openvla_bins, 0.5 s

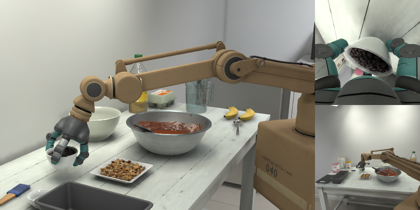R -282 148 1184, -43 90 3, 77 38 -52, 81, tips 0 -51 119, 42 24 119, -46 27 119. Camera 509, 2 -97 -25

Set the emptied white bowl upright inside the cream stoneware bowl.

138 77 120 127 189 143 127 128 128 128 128 128 128 128 128 128
